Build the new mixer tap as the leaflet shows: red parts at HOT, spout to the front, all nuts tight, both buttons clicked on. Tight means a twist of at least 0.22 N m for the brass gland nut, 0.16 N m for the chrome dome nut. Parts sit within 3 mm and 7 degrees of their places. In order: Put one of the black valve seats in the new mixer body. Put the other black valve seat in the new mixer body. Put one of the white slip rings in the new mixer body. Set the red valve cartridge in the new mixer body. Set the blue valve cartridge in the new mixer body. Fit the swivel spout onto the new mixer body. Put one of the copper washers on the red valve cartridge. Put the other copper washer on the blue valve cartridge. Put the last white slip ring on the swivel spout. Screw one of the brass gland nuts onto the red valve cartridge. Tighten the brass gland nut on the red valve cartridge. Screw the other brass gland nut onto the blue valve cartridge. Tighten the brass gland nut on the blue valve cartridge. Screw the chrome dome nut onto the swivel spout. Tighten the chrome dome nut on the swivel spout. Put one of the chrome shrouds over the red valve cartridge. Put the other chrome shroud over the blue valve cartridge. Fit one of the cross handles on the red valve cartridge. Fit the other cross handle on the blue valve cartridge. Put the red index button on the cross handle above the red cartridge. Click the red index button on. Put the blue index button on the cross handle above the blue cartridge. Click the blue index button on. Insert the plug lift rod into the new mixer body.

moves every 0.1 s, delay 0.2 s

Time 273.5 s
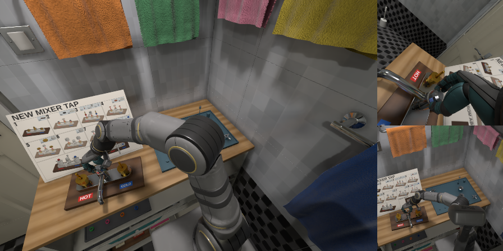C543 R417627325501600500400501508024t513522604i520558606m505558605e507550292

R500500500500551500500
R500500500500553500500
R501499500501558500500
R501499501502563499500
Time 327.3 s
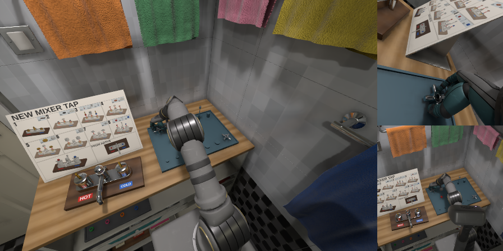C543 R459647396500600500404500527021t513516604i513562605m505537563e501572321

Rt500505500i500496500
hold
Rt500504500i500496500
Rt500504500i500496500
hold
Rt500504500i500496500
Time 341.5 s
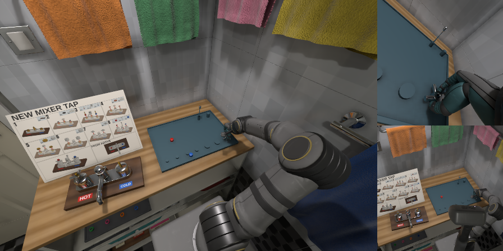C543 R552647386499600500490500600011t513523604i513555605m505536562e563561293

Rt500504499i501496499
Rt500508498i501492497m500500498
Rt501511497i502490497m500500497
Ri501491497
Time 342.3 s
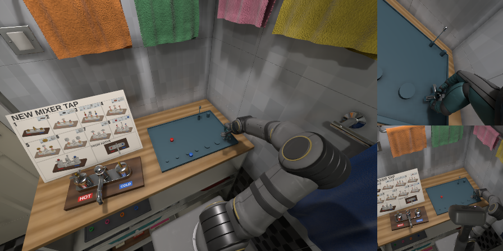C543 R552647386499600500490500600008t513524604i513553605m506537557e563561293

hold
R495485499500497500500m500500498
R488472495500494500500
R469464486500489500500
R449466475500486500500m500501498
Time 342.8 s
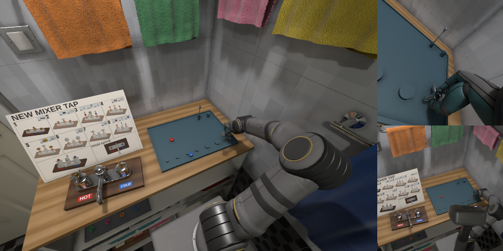C543 R551644386499600500488500599008t513524604i513553605m506537555e563560291

R432472467499483500500
R425476464499481499500
R423479463499480500500
R423480462500480500500e495495482
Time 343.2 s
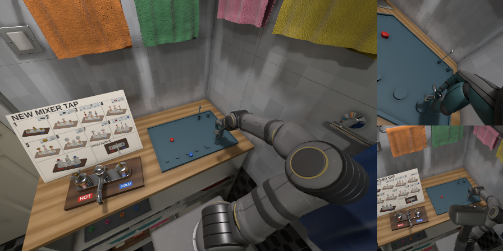C543 R536635379500600500474500597009t513524604i513553605m506538553e561557285

R422480462500481501500e498497487
R422479462500481500500e498498492
R422479462499481500500
R422479462499480500500
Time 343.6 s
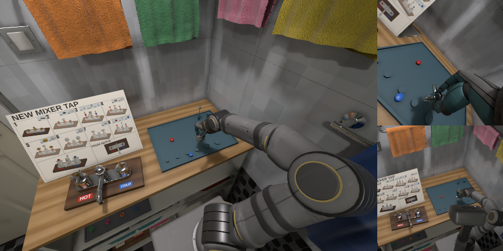C543 R509627365500600501452500588009t513524604i513553605m506538553e557554278

R422479462499480501500
R422479462499480501500
R422479462500481501500
R422479462500481501500e478492519
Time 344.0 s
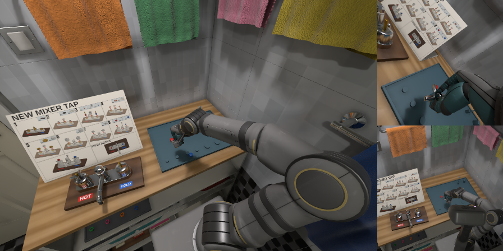C543 R484621353501600500434501575009t513524604i513553605m506538553e554553279

R422479462500480501500
R423479463499480501500
R425481465499481501500
R429484468500483501500
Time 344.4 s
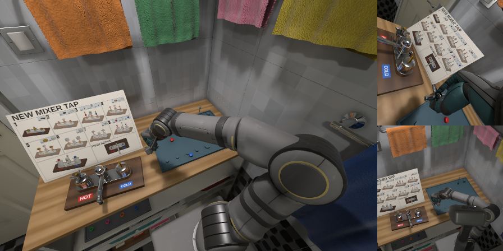C543 R460614340501600500420501560009t513524604i513553605m506538553e546550285

R437491475500486501500
R448499484500489501500
R465506494
R480509502
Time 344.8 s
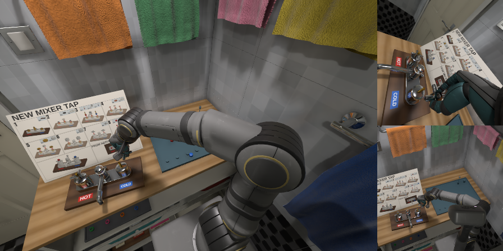C543 R439611331501600500411501545009t513524604i513553605m506538553e531547286

R492508505
hold
hold
hold
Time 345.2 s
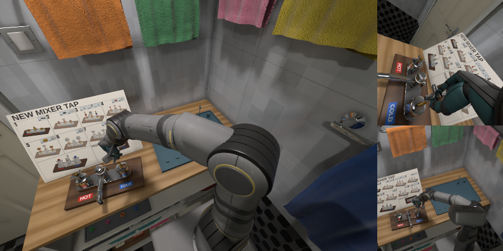C543 R434614331500600500410500543009t513524604i513553605m506538553e523546283

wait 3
R501499501
R502499501
hold
hold
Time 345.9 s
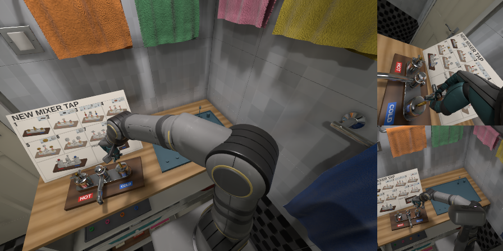C543 R434614331500600500410500543009t513524604i513553605m506538553e523546283

hold
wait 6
R501508501499500501500
R501517500498500502500e496501501
R501522500497500502500e492501498
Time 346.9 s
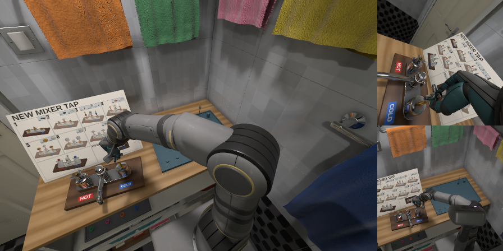C543 R434614331500600500410500543009t513524604i513553605m506538553e523546283

R501520500e490500496
R501514501e489500493
R501510501e490499492
R501511501e486500488
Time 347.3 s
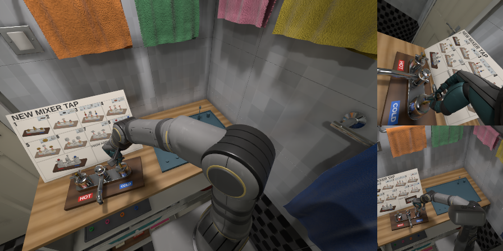C543 R434621331498600497410500543009t513524604i513553605m506538553e520546282

R500514501e482501486
R501518501501500500500e480502486
R501519501
R501516501
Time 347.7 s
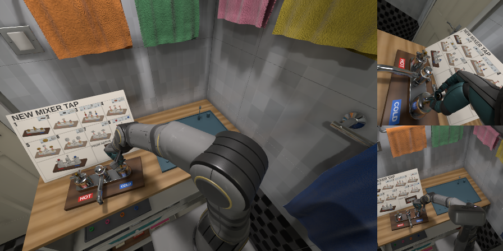C543 R434624331498600497410500543009t513524604i513553605m506538553e517546279

R501512501
hold
hold
hold
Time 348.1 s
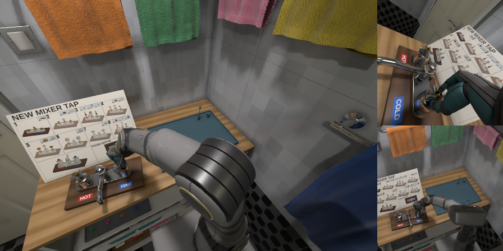C543 R434629331498600498410499543009t513524604i513553605m506538553e512547277

hold
Rt501507498i501492498
R501499501t500503499i500497499
R501497501t500499500i500501500
R501494500t500499500i500501500
R500482500499501500500t500498500i500501500
R501472501499502500500t500497500i500502500
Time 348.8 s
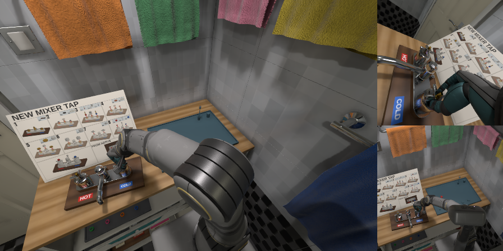C543 R434629331498600498410499543010t513524604i513555605m506538553e512547277

R513472514499508500500t500496500i500504500
R530481531500515500500i500504500m500499502
R545495547501521499500i500503500m500500505
R553506555501524499500m500500505
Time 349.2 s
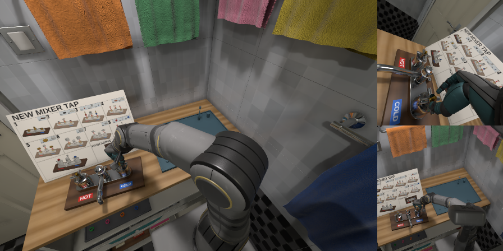C543 R436622333498600497411500546015t512520604i512558605m506538553e523546284

R553514554501524499500m500500505
R551517553500523499500t500499501m500500504
R547516547501521499500m500499504e470499487
R541513542501518499500
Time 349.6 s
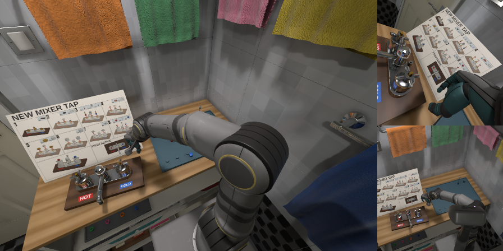C543 R452623349498600498426500567017t512519604i513560605m506537559e526546285

R535511537502516499500
R532511535501514499500
R534515537500515499500
R538517541500517499500
